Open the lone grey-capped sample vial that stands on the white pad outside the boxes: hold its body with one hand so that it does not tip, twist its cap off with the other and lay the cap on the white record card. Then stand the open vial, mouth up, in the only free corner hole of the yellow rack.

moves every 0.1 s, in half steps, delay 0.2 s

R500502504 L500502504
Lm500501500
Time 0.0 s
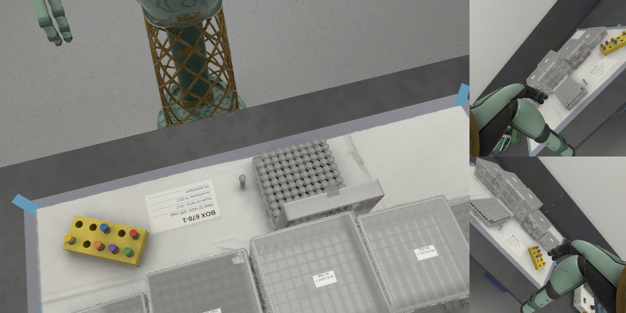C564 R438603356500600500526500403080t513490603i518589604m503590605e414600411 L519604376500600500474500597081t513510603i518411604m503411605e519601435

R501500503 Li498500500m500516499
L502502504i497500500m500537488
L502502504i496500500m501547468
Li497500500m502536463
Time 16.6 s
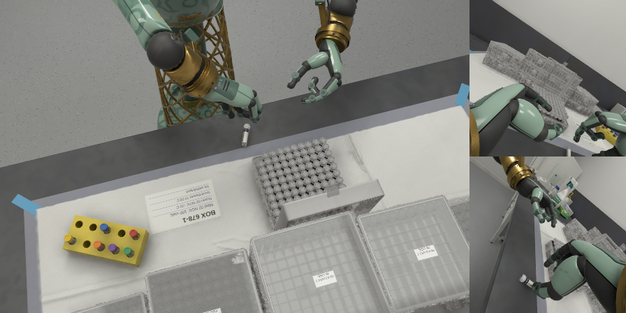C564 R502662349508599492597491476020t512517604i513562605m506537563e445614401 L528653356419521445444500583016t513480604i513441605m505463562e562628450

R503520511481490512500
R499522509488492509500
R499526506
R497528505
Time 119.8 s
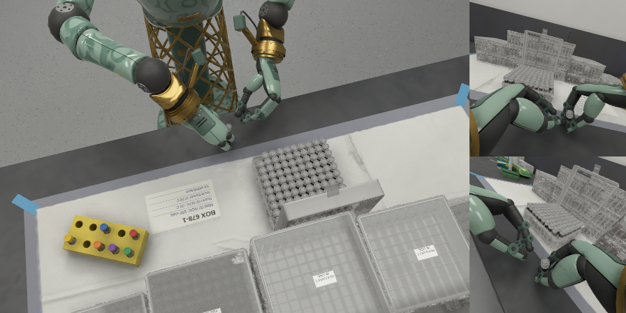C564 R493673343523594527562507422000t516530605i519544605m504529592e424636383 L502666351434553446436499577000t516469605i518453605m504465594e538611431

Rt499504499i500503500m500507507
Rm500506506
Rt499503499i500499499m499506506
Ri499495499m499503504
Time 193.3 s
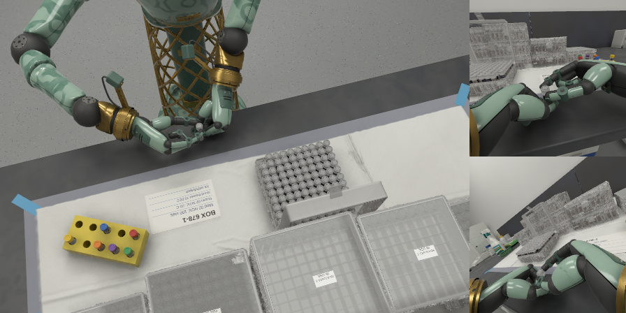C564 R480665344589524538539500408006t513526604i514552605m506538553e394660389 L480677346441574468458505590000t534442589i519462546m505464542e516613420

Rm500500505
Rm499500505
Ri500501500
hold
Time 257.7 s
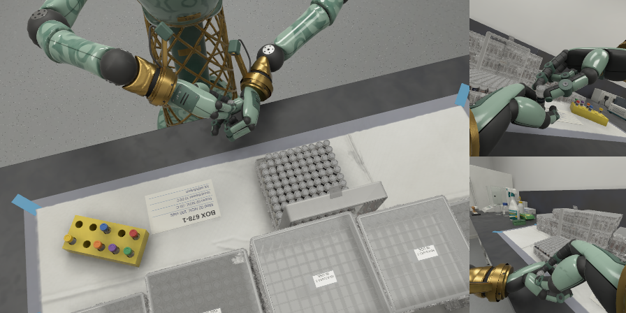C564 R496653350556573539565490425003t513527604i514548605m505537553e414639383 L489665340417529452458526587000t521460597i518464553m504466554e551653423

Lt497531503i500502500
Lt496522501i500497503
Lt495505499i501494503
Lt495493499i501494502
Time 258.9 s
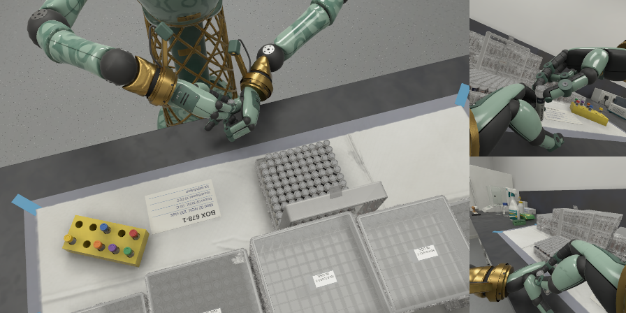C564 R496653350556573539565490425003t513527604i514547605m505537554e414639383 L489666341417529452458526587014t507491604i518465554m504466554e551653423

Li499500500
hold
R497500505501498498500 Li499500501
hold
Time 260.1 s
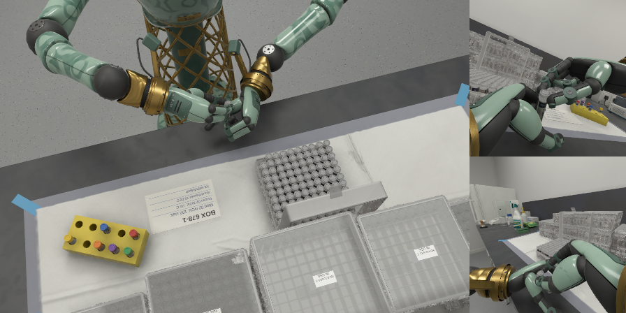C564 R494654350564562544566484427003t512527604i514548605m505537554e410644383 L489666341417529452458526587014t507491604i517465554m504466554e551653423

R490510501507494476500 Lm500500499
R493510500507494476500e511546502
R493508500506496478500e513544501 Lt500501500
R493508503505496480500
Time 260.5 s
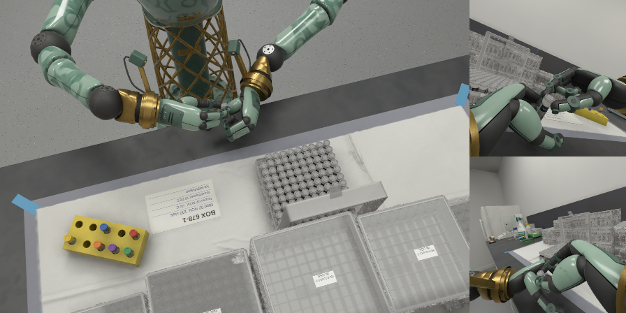C564 R492656349572548550565476428003t512527604i514548605m505537554e409652383 L488666341417529452458526587014t507491604i517465554m504466554e551653423

R493508503504496481500
R496506502505496484500 Lm500500501
R496504502504498489500t502506498i501495498
R498504503502498492500
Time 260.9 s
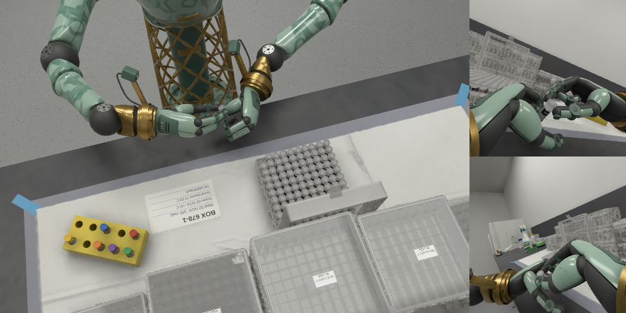C564 R491657348577534554563469429003t512527604i514548605m505537554e409661384 L488666340417529452458526587014t507492604i517465554m504466553e551653423

hold
hold
hold
Lt504501501i499503503
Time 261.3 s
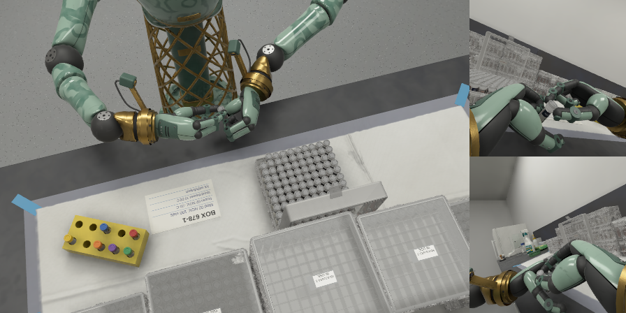C564 R491658348578529555563467429002t513527604i514548605m505538554e411663384 L488666340417529452458526587015t507492604i517465554m504466554e551653423

Lt505501501
Li500503503
hold
Lt501500500
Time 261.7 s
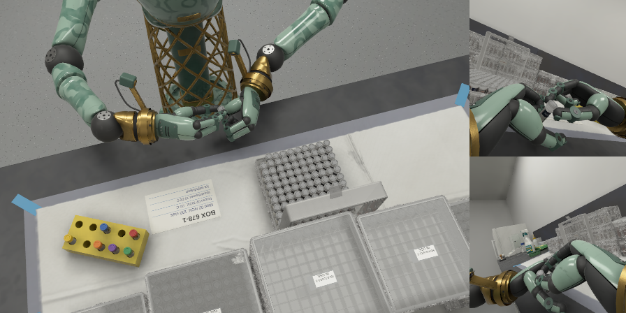C564 R491658348578530555563468429002t513527604i514548605m505538555e411663384 L488666341417529452458526587014t511493605i517468556m504466554e551653423

hold
hold
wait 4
L501498503
hold
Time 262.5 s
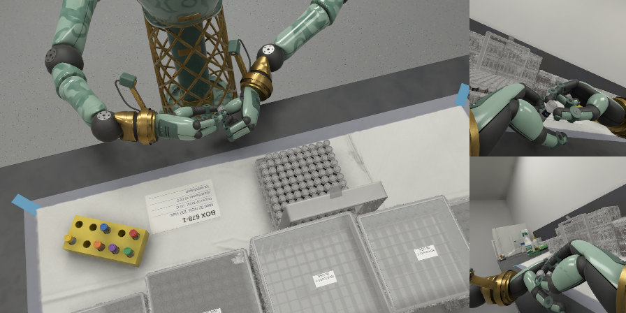C564 R491658348578530555563468429002t513527604i514548605m505538555e411663384 L488666340417529452458526587014t512493605i517468557m504466554e551653423

hold
hold
Lt500488500
Lt500473499
Lt501473498
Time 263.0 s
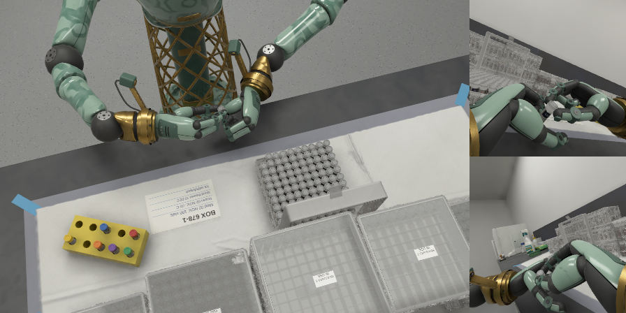C564 R491658348578530555563468429002t513527604i514548605m505538555e411663384 L489665340417529452458526587014t512494605i517468557m504466554e551653423

Lt503474496
Lt503474493i499500500m500501499
Lt505475492i499502500
Ri501493498 Lt504475491i498503500m500504498
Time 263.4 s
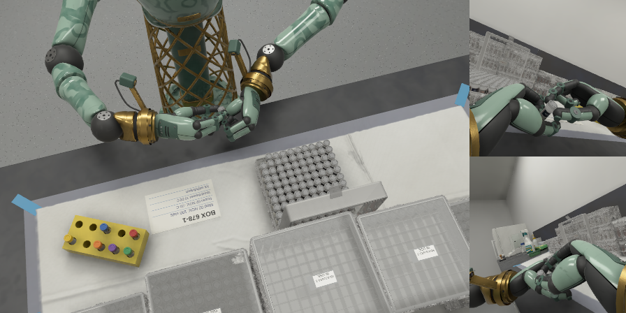C564 R491658348578530555563468429002t513528604i514548605m505538555e411663384 L489665340417529452458526587000t512473604i517468557m505465554e551653423

R499500506t500506498i501490497m500500499 Lt503476490i498505499m500505497
Rt500507498i502488496 Lt501475490i499506498m500506497
Rt500507498i502486495 Lt499476490i500507497m500506496
Rt500508498i502484494m500500499
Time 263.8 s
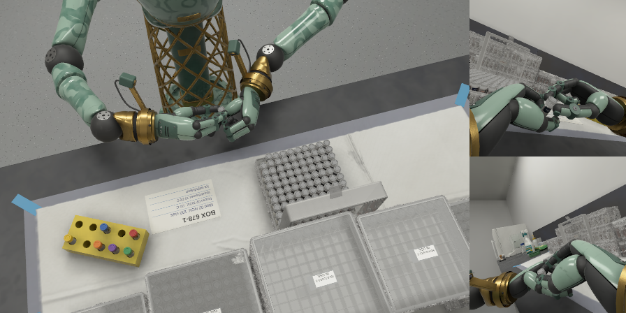C564 R491657348578529555562467429001t514530603i513550606m505538554e411663384 L488666341418529452458526587000t515467603i516466557m505466554e551654423

Rt500506498i502487496
R501502505t500502499i501496499
Rt500499500i500501500m500500501
R501500505t500498500i500502500
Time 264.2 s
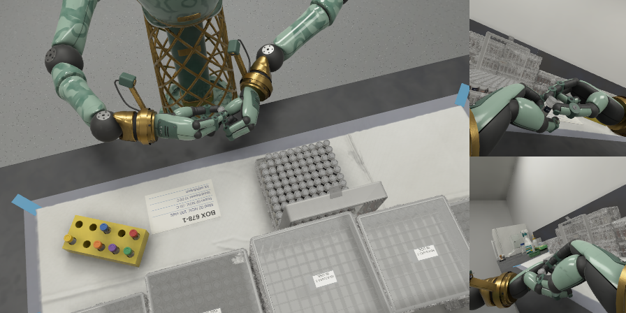C564 R491657348578529555562467429001t514530603i513550606m505538553e411663384 L488666341418529452458526587000t514468603i516468556m504468553e551654423

Rt500497500i500503500 L501498503
R501500503t500497500
Rt500499500
Ri500502499
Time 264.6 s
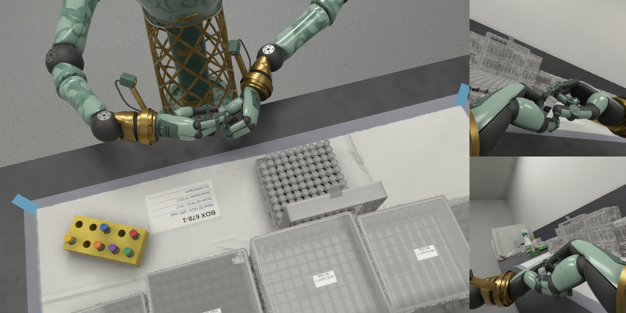C564 R491657348578530555563468429004t514529603i513554606m505538554e411663384 L489665340418529452458526587000t515468603i516468555m504468553e551653423

Rt500498501m500499504
Rt499497501i499501500m500500505
Rm500500505
R499498506m500500504
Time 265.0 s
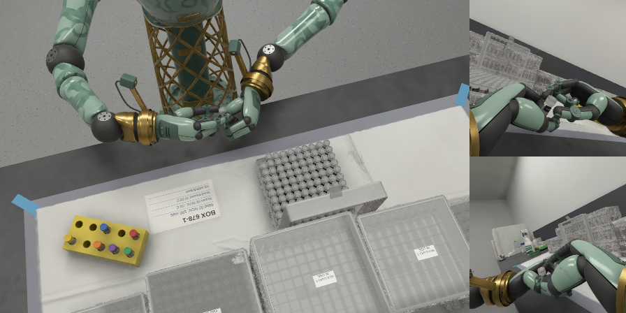C564 R491657348578530555563468429007t514527603i513555605m505537555e411663384 L489665340417529452458526587000t515468603i516467555m504468553e551653423

R500492504i500499500m500499503
R498484503500502500500t500499500m500500503
R497476505501508498500
R494472506505516496500
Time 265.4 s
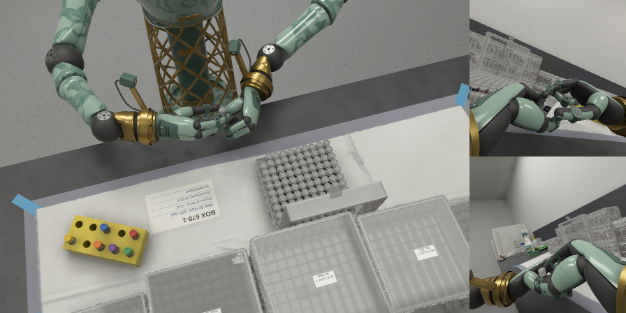C564 R491657348578530555563468429009t513525604i513556606m506537561e411662384 L489665340417529452458526587000t515468603i516467555m504468553e551653423

R492474505510524492500
R494478506511530490500
R498484503511534490500 L501498503501500503500
R503490502511534490500 L501498503
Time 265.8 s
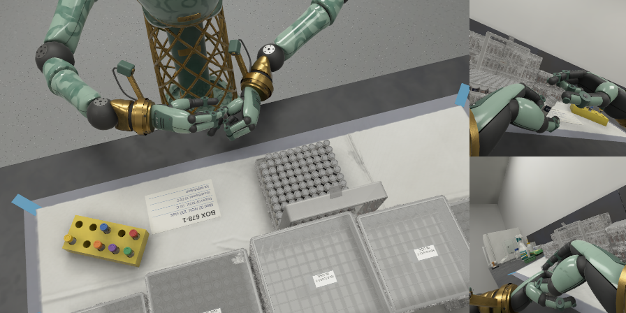C564 R490651348585525547553469421010t513524604i513556606m506537563e405661385 L489665341417529452458526587000t515468603i516467555m504468553e551653423

R507494500510532487500 L499498502501500505500
R510496499510532487500 L498498503502500508500
R510496499512532488500 L498498503502500508500
R507496500512534488500 L500496504502500508500
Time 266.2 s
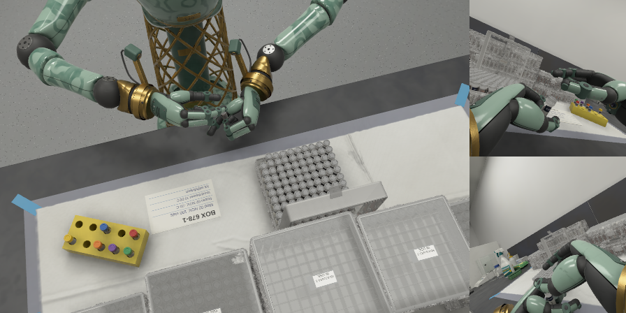C564 R491649347595515526529473408010t513524604i513556606m506537563e398658387 L488665340417528452458524587000t515468603i516467555m504468553e551654423

R507498497511534490500 L498496503502500508500
R508500495511534490500 L498498503502500508500
R508500495511534490500 L499498502504500509500
R509502496511534490500 L499496502504500509500
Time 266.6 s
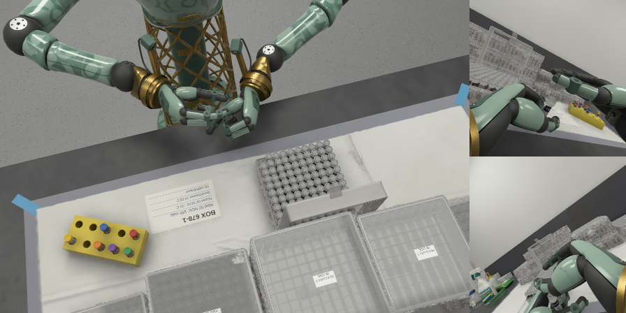C564 R493648345600505503503479402010t513524604i513556606m506537563e398645386 L488665341415523453457520588000t515468603i516467555m504468553e551655423

R509502496511534490500 L498496503502500508500
R509500496512534488500 L498496503502500508500
R511498497512534488500 L498498503500500507500
R511500497511532490500 L498498503500500504500
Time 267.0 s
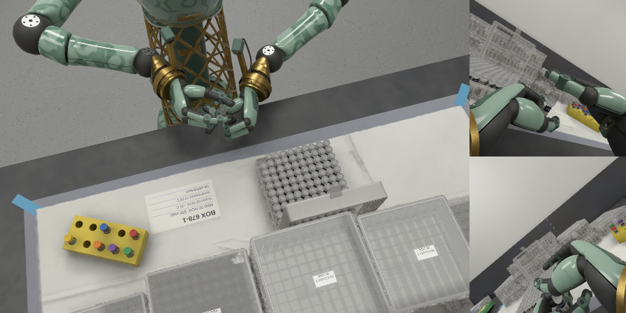C564 R495648343597498477477489403010t513524604i513556606m506537563e406643384 L488664341414519453455515588000t515468603i516467555m504468553e550656423

R507500500507526492500
R503502499506518494500
hold
hold
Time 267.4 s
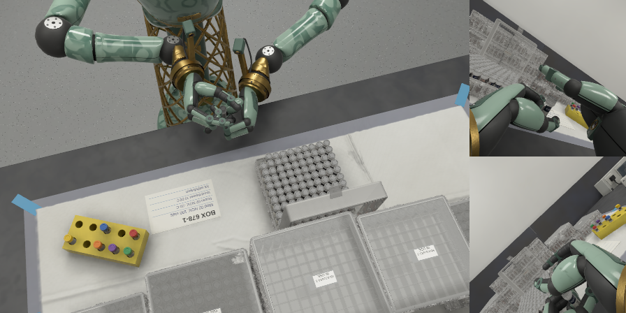C564 R497648341589494455455498411010t513524604i513556606m506537563e416643382 L487664341413516453455513588000t515468603i516467555m504468553e550657423

hold
R498498503
Rt504491500i502496499m499497499
Rt504489500i502493498m499500503
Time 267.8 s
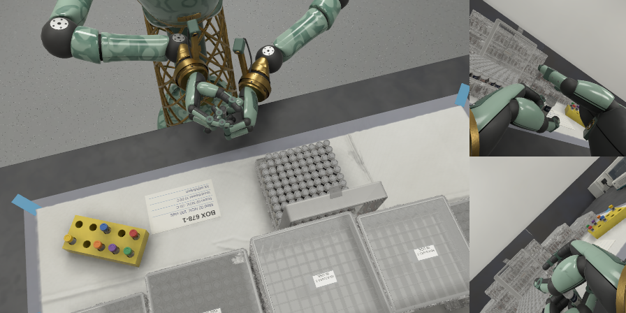C564 R497648341588494452452500412010t513524604i513556606m506537563e418643382 L487663341413516453455513588000t515468603i516467555m504468553e550657423

Rt503489500i502493498m499501504
Rt501493500i502493498m500501504
Ri502493497m500502504
Ri501493497m500502504
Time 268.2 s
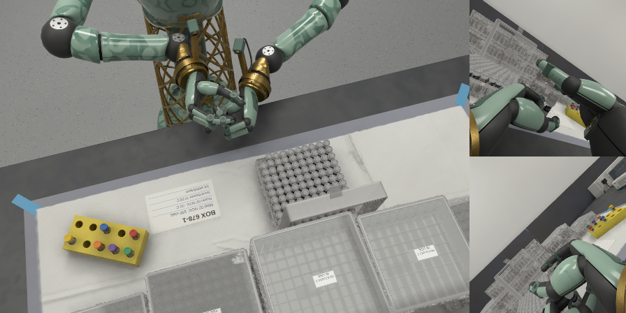C564 R497648341588494452452500412017t516513604i515549604m505537565e418643382 L487663341413516453455513588000t515468603i516467555m504468553e550657423

Ri501493497m500502504
Ri500493496m500502504
Ri500493496m500502504
Ri500494496m500502504
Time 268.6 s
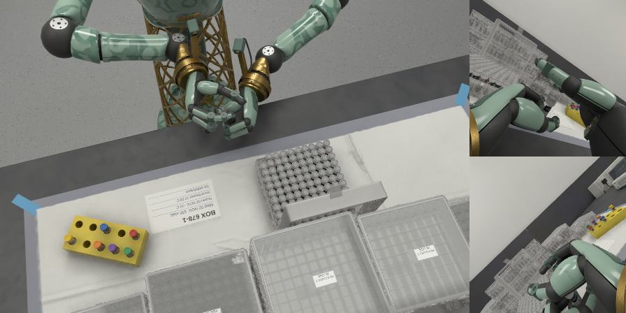C564 R497648341588493452452500412016t516511604i517540600m505539570e418643382 L487663341413516453455513588000t515468603i516467555m504468553e550657423

Ri500494496m500503504
Ri500495496m500503504
Rm499503504
Ri499498497m499503504
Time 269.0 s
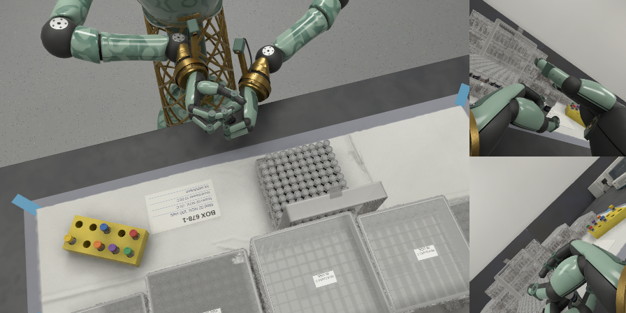C564 R497648341588493452452500412013t516511604i517532595m505541575e418643382 L487663341413516453455513588000t515468603i516467555m504468553e550657423

Ri499498497m499503504
Rm499504504
R497500501i500498497m499504504
Rm500504504
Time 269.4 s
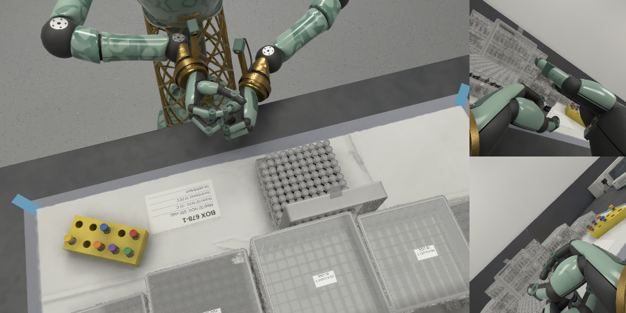C564 R497648341588493452452500412014t517511604i516529591m504545580e418643382 L487663341413516453455513588000t515468603i516467555m504468553e550657423

Ri500499498m500504504
Ri500499498m500505504
Ri500499498m500505503
Ri500499495m501512506
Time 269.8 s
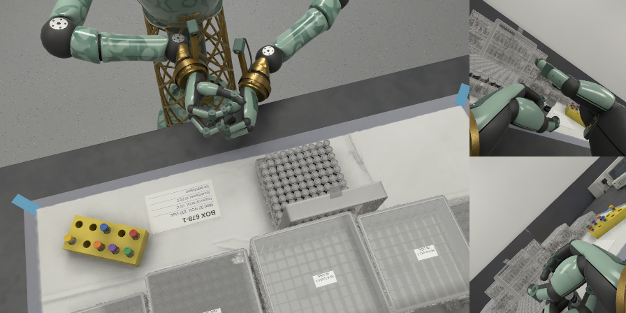C564 R497648341588494452452500412016t517510604i516527589m503550585e418643382 L487663341413516453455513588000t515468603i516467555m504468553e550657423

Ri500499495m501512506
Ri500499495m501512505
Ri500499495m500513504
Ri500499495m500514503
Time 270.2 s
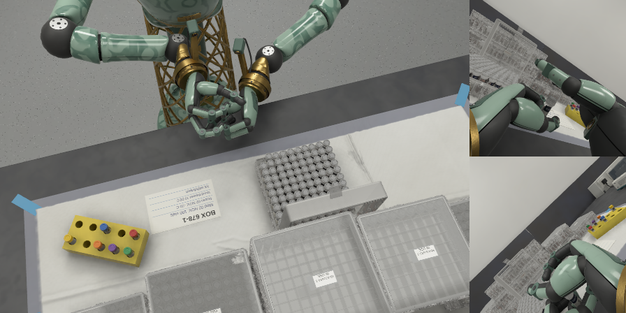C564 R497648341588493452452500412021t517511604i516526583m504562592e418643382 L487663341413516453455513588000t515468603i516467555m504468553e550657423

Ri500499495m500514502
Ri500500495m500511502
Ri500500495m500508502
Ri500500495m500506502
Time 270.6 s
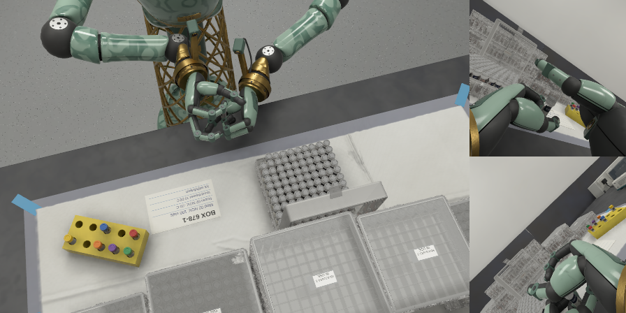C564 R497648341588493452452500412028t517511604i516525577m504579596e418643382 L487663341413516453455513588000t515468603i516467555m504468553e550657423

Ri500501495m500505502
Ri500501495m500505502
Ri500501496m500505502
Ri500501496m500505501
Ri500502496m500505501
Ri500502496m500505501
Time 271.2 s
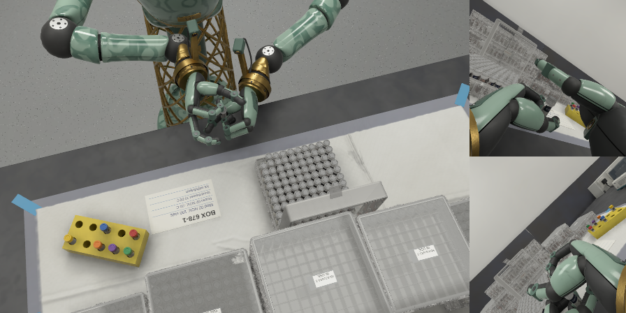C564 R497648341588493452452500412035t517510604i516526567m504591600e418643382 L487663341413516453455513588000t515468603i516467555m504468553e550657423

Ri500502496m500505501
Ri501502496m499505500
R499500502498502499500i501502496m499505500
R499504502i501502496m500505500
R499508502i500502497m500505500
R497510501m500505500
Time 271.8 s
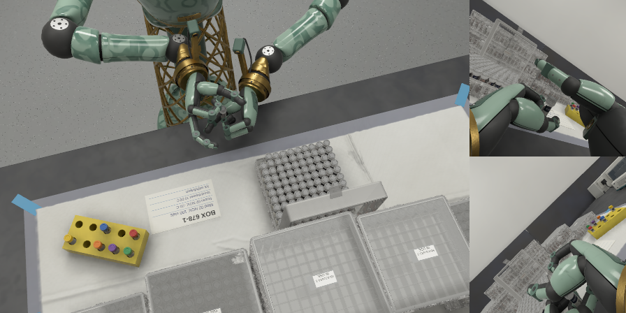C564 R497648340587493452451500413042t517510604i517530560m503600601e418643382 L487663341413516453455513588000t515468603i516467555m504468553e550657423

R497512501m500505499
R498510503m500506499
R498508503m500505499
R499506502m500503499
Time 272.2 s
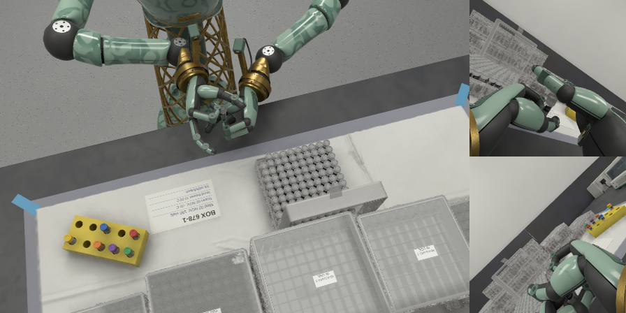C564 R497651340587493451451500413046t517510604i517531557m503607601e418644382 L487663341413516453455513588000t515468603i516467555m504468553e550657423

R499504502
hold
hold
hold
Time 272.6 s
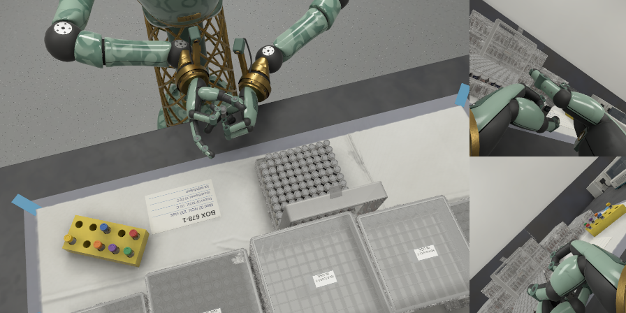C564 R497652340587493451451500413048t517510604i517531557m503611599e419645382 L487663341413516453455513588000t515468603i516467555m504468553e550657423

R498502503501500498500
R498506503
R498508503
R498508503
R499506502
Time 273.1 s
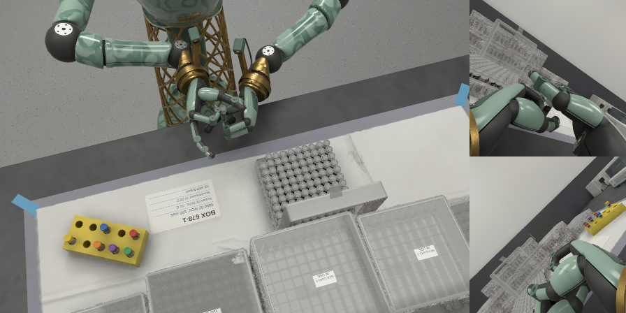C564 R497653340587492451451501413048t517510604i517531557m503611599e419646382 L487663341413516453455513588000t515468603i516467555m504468553e550657423

R499504502
hold
hold
hold
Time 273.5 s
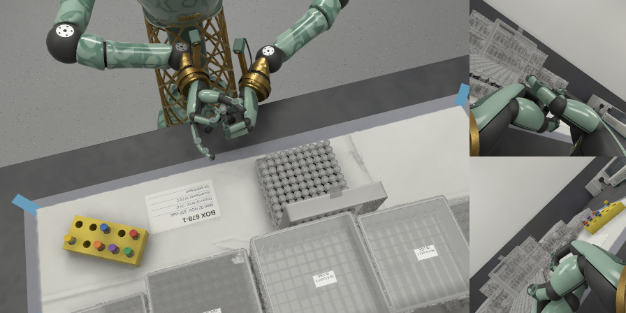C564 R497654340587492451451501413048t517510604i517531557m503611599e419647382 L487663341413516453455513588000t515468603i516467555m504468553e550657423

R498502503498498499500
R498506503
R499506502
R499504502
R500504504
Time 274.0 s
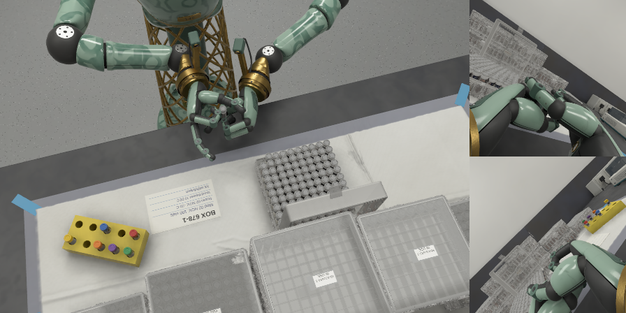C564 R497655341587492452452500412048t517510604i517531557m503611599e419647382 L487663341413516453455513588000t515468603i516467555m504468553e550657423

hold
hold
R499500502
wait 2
R498500503
hold
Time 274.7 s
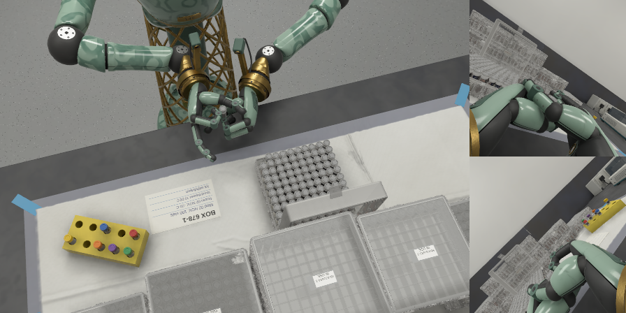C564 R497656341588492452452500412048t517511604i517531557m503611599e419648382 L487663341413516453455513588000t515468603i516467555m504468553e550657423

R500500504
hold
hold
hold
Rt500504500
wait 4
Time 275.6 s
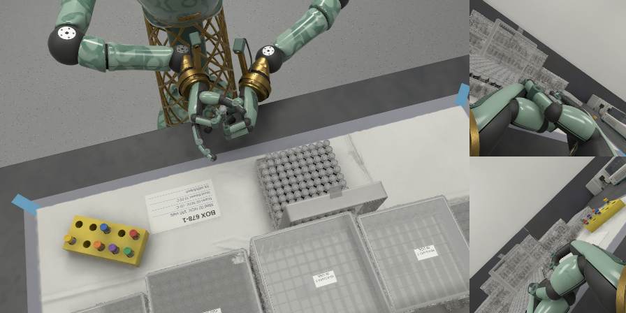C564 R497656341588492452452500412045t517514604i517531557m503611599e419648382 L487663341413516453455513588000t515468603i516467555m504468553e550657423

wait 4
R498498503
hold
hold
hold
R500500504
hold
hold
Ri501500500
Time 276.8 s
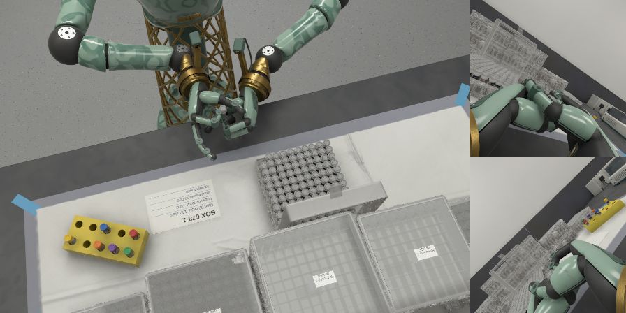C564 R497656341587492452452500412044t517514604i517532557m503611599e419648382 L487663341413516453455513588000t515468603i516467555m504468553e550657423

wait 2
Rt500512500
Rt499516500i499500500
Rt500516500
Rt500517498i498500500
Rt500521496 Li501501503m500497501
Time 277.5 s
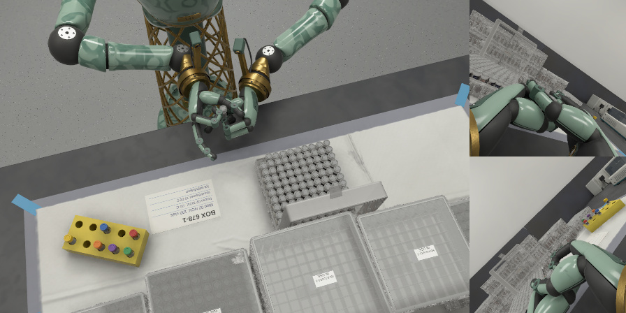C564 R497656341588492452452500412035t516524605i517532558m503611599e419648382 L487663341413516453455513588000t515468603i516467555m504468553e550657423

Rt501525492i499497498 Lt495474489i502502505m500496501
Rt501526491i500494498 Lt495475489i502502505m500495501
R499498502499500502500t500526491i501493498 Lt495478490i502505501
R499498502t500525490i503493498 Lt496479490i501507498m501502499
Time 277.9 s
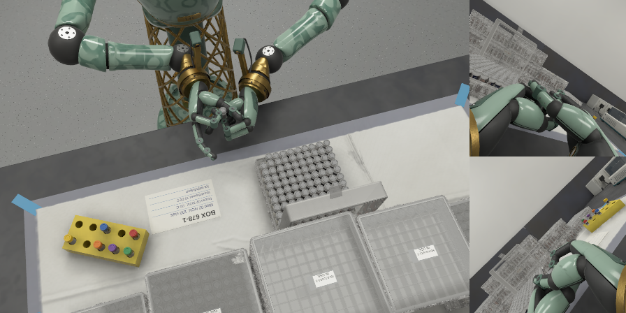C564 R497656341588492452452500412032t516528606i516535558m503611599e419648382 L487663341413516453455513588000t513464602i517465557m504465554e550657423

Li500507498m501507497
hold
L500502504500498500500t509482493i497505500m499506498
L500502504t512482493i496505499m498507497
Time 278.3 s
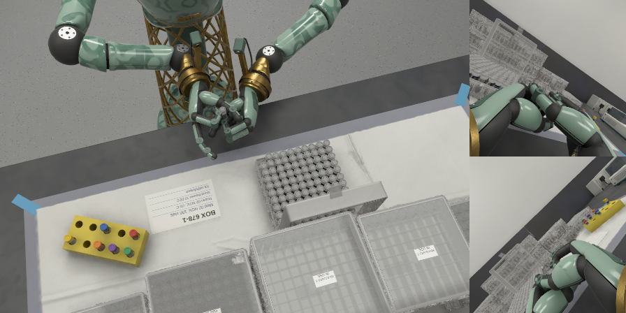C564 R498656342588492452452500412030t514530604i518534557m503611599e419648382 L487663340413516454455512588000t506462601i519464556m505462555e550657423

Lt512481493i496506497
Lt510481492i496506498m498507497
Lt504480492i498506497m500506496
Lt496479491i501506498m502504495
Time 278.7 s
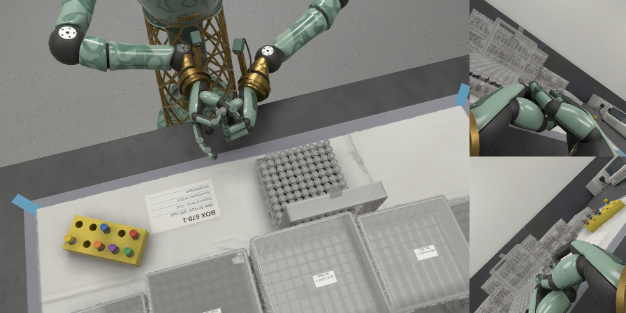C564 R498656341587492452452500412029t514531604i519534557m503611599e420648382 L487664341413516453455512588000t517465602i516465555m504466554e550657423

hold
Li503502505m502495501
R496502502500498500500 Li503501507m501493503
R498502503501490498500 Li503500507m501493503
